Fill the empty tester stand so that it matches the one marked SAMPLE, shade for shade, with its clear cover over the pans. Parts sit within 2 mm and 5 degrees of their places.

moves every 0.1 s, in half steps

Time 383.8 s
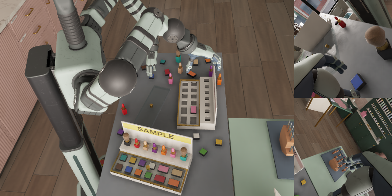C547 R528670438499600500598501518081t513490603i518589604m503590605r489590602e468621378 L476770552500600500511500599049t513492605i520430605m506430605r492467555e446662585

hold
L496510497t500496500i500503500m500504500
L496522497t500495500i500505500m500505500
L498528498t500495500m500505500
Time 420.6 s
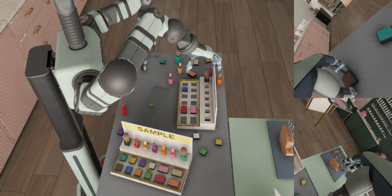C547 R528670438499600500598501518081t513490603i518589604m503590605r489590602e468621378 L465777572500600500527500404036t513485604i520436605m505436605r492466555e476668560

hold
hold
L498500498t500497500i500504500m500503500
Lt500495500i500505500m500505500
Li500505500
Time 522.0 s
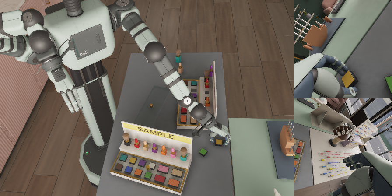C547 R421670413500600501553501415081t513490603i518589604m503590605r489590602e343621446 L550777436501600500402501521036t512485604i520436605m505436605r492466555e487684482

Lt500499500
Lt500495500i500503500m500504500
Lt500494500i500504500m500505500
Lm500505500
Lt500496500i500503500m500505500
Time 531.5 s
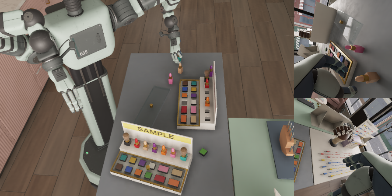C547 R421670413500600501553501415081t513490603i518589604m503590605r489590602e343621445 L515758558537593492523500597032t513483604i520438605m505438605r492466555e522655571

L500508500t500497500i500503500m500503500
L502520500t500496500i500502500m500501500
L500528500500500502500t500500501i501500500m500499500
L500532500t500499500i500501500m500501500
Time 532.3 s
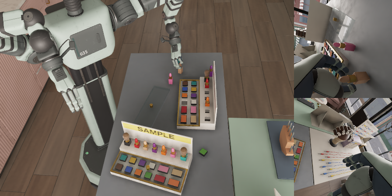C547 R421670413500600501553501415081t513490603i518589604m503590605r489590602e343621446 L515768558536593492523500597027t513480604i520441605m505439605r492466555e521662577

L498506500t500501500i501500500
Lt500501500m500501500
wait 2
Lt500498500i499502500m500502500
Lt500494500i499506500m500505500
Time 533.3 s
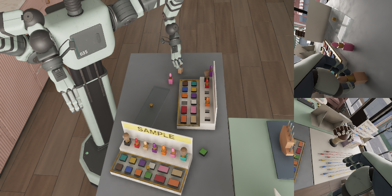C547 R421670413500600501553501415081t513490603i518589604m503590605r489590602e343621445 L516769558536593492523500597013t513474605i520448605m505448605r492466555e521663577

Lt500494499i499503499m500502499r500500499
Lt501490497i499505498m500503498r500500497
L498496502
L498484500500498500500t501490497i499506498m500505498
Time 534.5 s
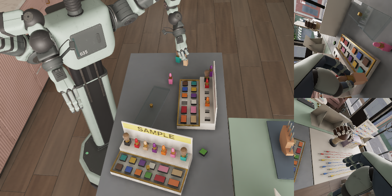C547 R421670413500600501553501415081t513490603i518589604m503590605r489590602e343621445 L523744544535594495510501599009t513471604i520449605m506449605r492465548e518639557

L543460421498488502500
L545472415498488502500r500499499
L548484413498488502500
L548496413498488502500
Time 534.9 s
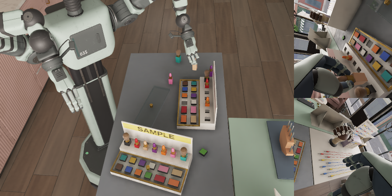C547 R421670413500600501553501415081t513490603i518589604m503590605r489590602e343621446 L533738526533594497501502600009t513471604i520449605m506449605r492464547e513630542

L545508415498488502500
L542526423498488502500
L537542434498488502500
L524554455498490502500
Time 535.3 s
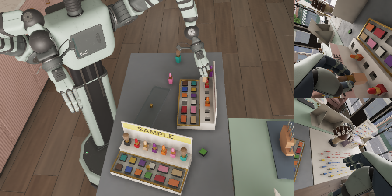C547 R421670413500600501553501415081t513490603i518589604m503590605r489590602e343621446 L543743508532595499492503600009t513471604i520449605m506449605r492464547e514635530

L511556475498492502500
L503548492498494500500
L500532500498496500500
L498516502
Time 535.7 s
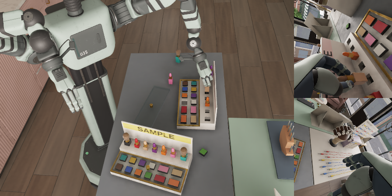C547 R422670413500600501553501415081t513490603i518589604m503590605r489590602e343621446 L545754504531595500487505599009t513471604i520449605m506449605r492464547e519644528

hold
hold
hold
L498500502502498498500
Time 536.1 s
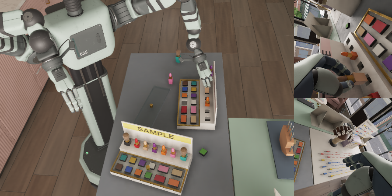C547 R421670413500600501553501415081t513490603i518589604m503590605r489590602e343621446 L545755504531595500487505599009t513471604i520449605m506449605r492464547e519645529

L498504502506496499500
L498508500506496501500
L498508500
L498506502
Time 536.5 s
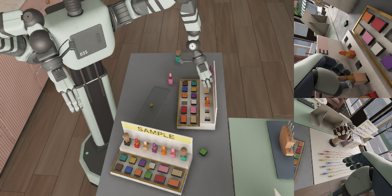C547 R421670413500600501553501415081t513490603i518589604m503590605r489590602e343621446 L545756504531595504484502599009t513471604i520449605m506449605r492464547e519645526

L498506502
L498508502
L498510502
L498510500
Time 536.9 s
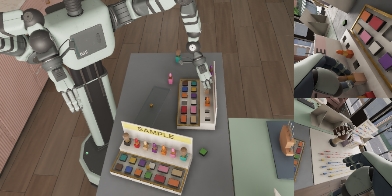C547 R421670413500600501553501415081t513490603i518589604m503590605r489590602e343621446 L545759505531595503484502599009t513471604i520449605m506449605r492464547e519647526

L498510500
L498508502
L498508502
L498506502
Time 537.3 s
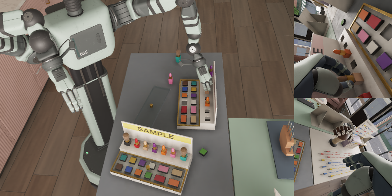C547 R421670413500600501553501415081t513490603i518589604m503590605r489590602e343621446 L545761504531595503484502599009t513471604i520449605m506449605r492464547e520649526

hold
hold
Lt501491497
Lt500496499i500502500m500502500
Lt500501500i500499500m500499500
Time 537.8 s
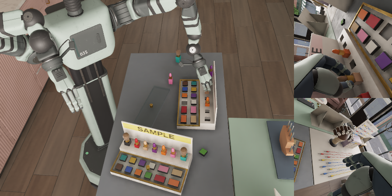C547 R421670413500600501553501415081t513490603i518589604m503590605r489590602e343621446 L545761505531595503484502599010t513472604i520449605m506449605r492464547e520650526

hold
Lt500501500
Lt500501500i500499500m500499500
Lt500502500i500498500m500498500
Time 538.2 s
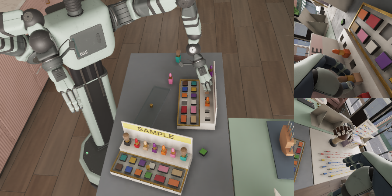C547 R421670413500600501553501415081t513490603i518589604m503590605r489590602e343621446 L545761505531595503484502599013t512474604i520448605m506447605r492464547e520650526

Lt500506500i500494500m500494500r500501501
Lr500501504
Lr500502505
Li500498500r500502506
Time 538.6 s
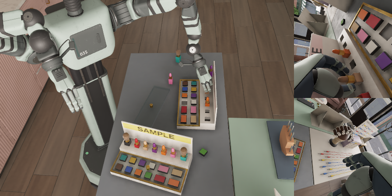C547 R421670413500600501553501415081t513490603i518589604m503590605r489590602e343621446 L545761505531595503484502599024t512479604i520442605m506442605r492465550e520650526

Lr500501504
Lr500500503
L498494502r500500502
L498486502
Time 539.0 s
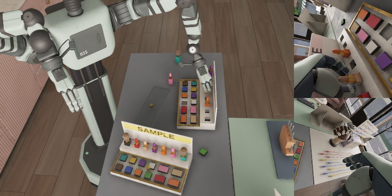C547 R421670413500600501553501415081t513490603i518589604m503590605r489590602e343621446 L545761505531595503484502599025t512479604i520442605m506441605r492466555e520650526

L498474502
L498462502498502500500
L496446501498504500500
L498430502496504499500
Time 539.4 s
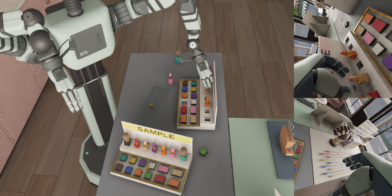C547 R421670413500600501553501415081t513490603i518589604m503590605r489590602e343621446 L545753505531595502486503599025t512479604i520442605m506441605r492466555e517642527

L497418506496506501500
L498408512496506501500
L506412531496506501500
L513426556494508501500
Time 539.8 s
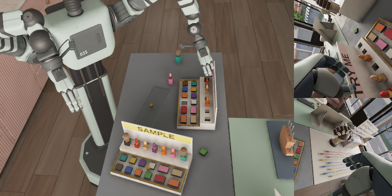C547 R421670413500600501553501415081t513490603i518589604m503590605r489590602e343621446 L546734508530595498490506599025t512479604i520442605m506441605r492466555e510628532

L518450577494508501500
L522476592496506501500
L524500596496506501500
L524516596494508501500
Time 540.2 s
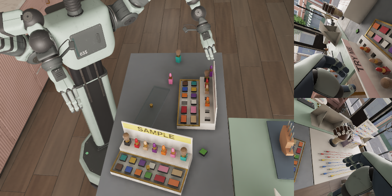C547 R421670413500600501553501415081t513490603i518589604m503590605r489590602e343621446 L550728526529595492495510599025t512479604i520442605m506441605r492466555e511627547

L522532590494508501500
L519548583496506501500
L515564569496506501500
L510576548496506501500
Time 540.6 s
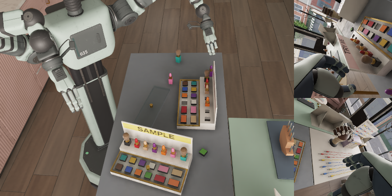C547 R421670413500600501553501415081t513490603i518589604m503590605r489590602e343621446 L555739544527595486501514599025t512479604i520442605m506441605r492466555e519641563

L504578529496506499500
L500570512496504499500
L497554504498502500500
L496540501498502500500
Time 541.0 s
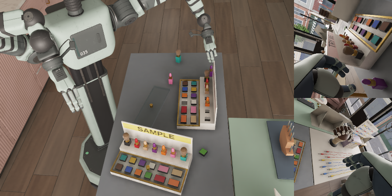C547 R422670413500600501553501415081t513490603i518589604m503590605r489590602e343621445 L556755547526595483504517598025t512479604i520442605m506441605r492466555e522656572

L498524502
L498508502
L498498500500500500500
hold
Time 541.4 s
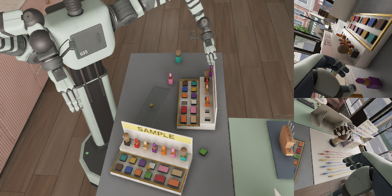C547 R421670413500600501553501415081t513490603i518589604m503590605r489590602e343621445 L556758548525595482505518598025t512479604i520442605m506441605r492466555e522659573

hold
hold
L498510500500502500500
L498522500
L498530502
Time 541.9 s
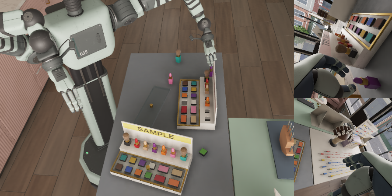C547 R421670413500600501553501415081t513490603i518589604m503590605r489590602e343621445 L556760547525595482506518598025t512479604i520442605m506441605r492466555e522661575

L498532502
L496530501
L498526500
L498518500
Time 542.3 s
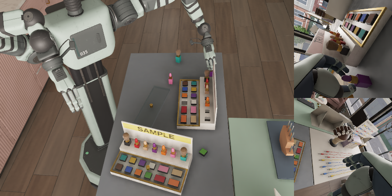C547 R422670413500600501553501415081t513490603i518589604m503590605r489590602e343621445 L557767547525595481506518598025t512479604i520442605m506441605r492466555e522667578

L496510501
L496504499
hold
L498498502
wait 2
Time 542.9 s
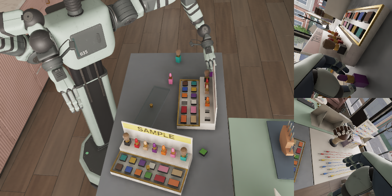C547 R421670413500600501553501415081t513490603i518589604m503590605r489590602e343621445 L556769547525595482506518598025t512479604i520442605m506441605r492466555e522669579

hold
Lt500497500i500503500m500503500
Lt500495500i500507500m500507500
Li500505500m500505500
Lt500496500i500505500m500505500
Lt500496500i500505500m500505500
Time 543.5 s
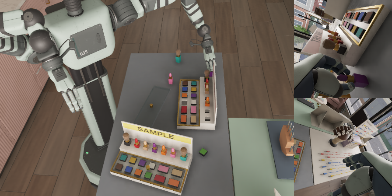C547 R421670413500600501553501415081t513490603i518589604m503590605r489590602e343621445 L556769547525595482506518598015t512475604i520447605m506447605r492466555e522669579

Lt500496500i500504500
Lt500499500i500501500m499500500
Lt501495499i499501499m499501499
Lt501491497i499503498m499503498r500500498
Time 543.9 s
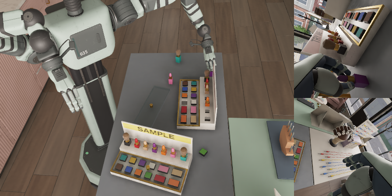C547 R421670413500600501553501415081t513490603i518589604m503590605r489590602e343621445 L556769547525595482506518598012t512474605i520449606m505449605r492466555e522669579

Lt501489496i499505498m500505497
L498490500m500505498r500500497
L496476499t500492498i499506499
L496460499500498500500r500500498
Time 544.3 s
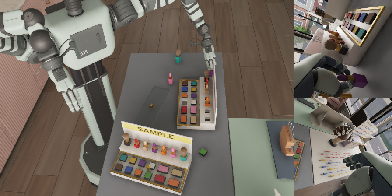C547 R422670413500600501553501415081t513490603i518589604m503590605r489590602e343621445 L556767547525595482506518598009t513472604i520449605m505450605r492466552e522667577

L498444500500496500500r500500498
L498428498500496500500r500500498
L497412496500496500500e495430465
L493402489500496502500t501491497i500504498m500503499r500500498e487420462
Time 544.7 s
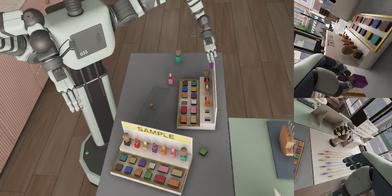C547 R422670413500600501553501415081t513490603i518589604m503590605r489590602e343621445 L556752547525595483503517598009t512473604i520450605m505450605r492466550e522654570

L492398481500494502500e479416457
L492400471502494500500t501490497i499505498m500504499r500499498
L487404458502496500500
L483414443500496502500m500505498
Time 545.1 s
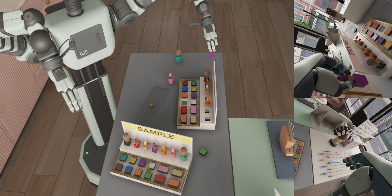C547 R421670413500600501553501415081t513490603i518589604m503590605r489590602e343621446 L555730540525596485498516599009t512472604i520450605m505450605r492466548e516635559

L481428429500494502500r500499499
L479450415500494502500
L476474404500496502500
L476500404500496502500
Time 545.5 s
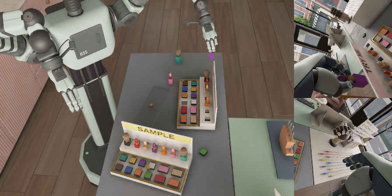C547 R421670413500600501553501415081t513490603i518589604m503590605r489590602e343621446 L550719522525596486494516599009t512472604i520450605m505450605r492465547e508624545

L478524408500494502500
L479546415500494500500
L482564425500496500500
L484576439500496502500
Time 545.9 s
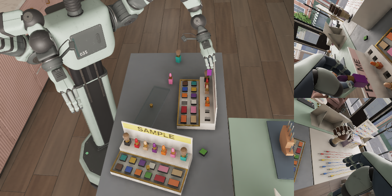C547 R421670413500600501553501415081t513490603i518589604m503590605r489590602e343621446 L546729503524596487490515598009t513472604i520450605m505450605r492465547e509627533

L488584456500494500500
L490586468500494500500
L494576483
L495564491500496500500
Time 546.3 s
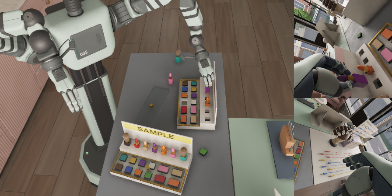C547 R421670413500600501553501415081t513490603i518589604m503590605r489590602e343621446 L544747495524596489486515598009t513472604i520450605m505450605r492465547e517641527

L496548497
L496530499
hold
L498500502
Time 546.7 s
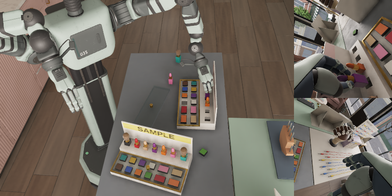C547 R421670413500600501553501415081t513490603i518589604m503590605r489590602e343621446 L544755494524596489485515598009t513472604i520450605m505450605r492465547e520648526

Lt500490496m500504498r500499499
hold
hold
hold
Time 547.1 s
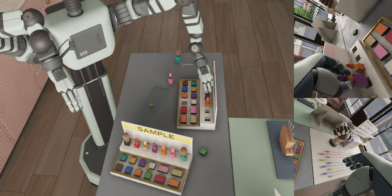C547 R421670413500600501553501415081t513490603i518589604m503590605r489590602e343621446 L544755495524596489485515598009t512472604i520450605m505450605r492464546e520648526

L500498502
hold
hold
hold
L496502501
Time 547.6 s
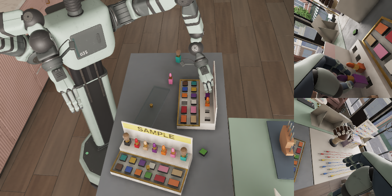C547 R421670413500600501553501415081t513490603i518589604m503590605r489590602e343621446 L544755495524596489485515598009t512472604i520450605m505450605r492464546e520648526

L496506501498500498500
L496508499496500497500
L498506500
L498506502
